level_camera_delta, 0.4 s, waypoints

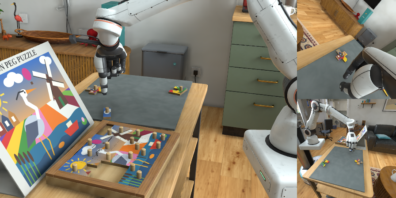R -144 468 1281, 1 100 -1, -8 1 100, 0, tips 21 52 176, 22 84 177, 9 62 102, -14 57 90, -30 56 81. Base. Camera 1301, 1 37 93, 100 -3 0

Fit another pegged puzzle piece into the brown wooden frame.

R465502602501470501500t500501500i500499500m500500497r500500498l500500498 B500500500
